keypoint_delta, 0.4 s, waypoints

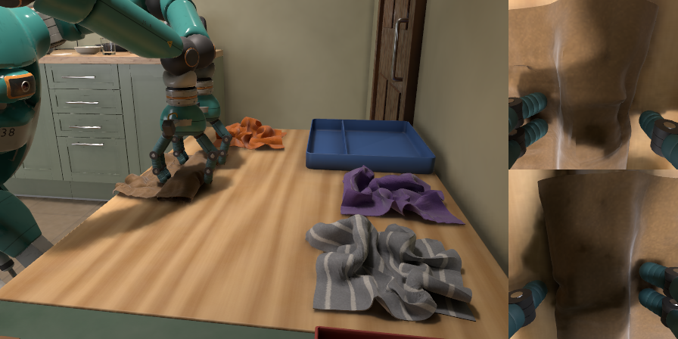R -141 293 824, -1 100 1, -99 -1 16, 73, tips 0 -46 145, 12 44 146, -12 45 146. L -122 292 945, -1 100 1, 99 1 -16, 73, tips 0 46 146, 12 -44 147, -12 -44 147. Base. Camera 318, 0 32 95, 100 1 0

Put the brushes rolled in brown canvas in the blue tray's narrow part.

R500507500505501499496501501t500500500i500500500m500500500 L501508500504501499495500501t500500500i500500500m500500500 B500500500
